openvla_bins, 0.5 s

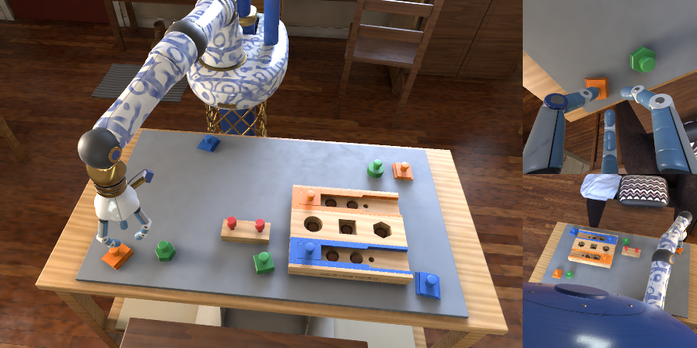R -309 136 860, -6 73 68, 44 64 -64, 38, tips 0 -27 147, 23 13 147, -23 13 146. Base. Camera 843, 1 -65 -76

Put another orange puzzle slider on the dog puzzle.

108 137 132 126 78 84 68 128 128 128 128 128 128 128 128 128 128 128 128
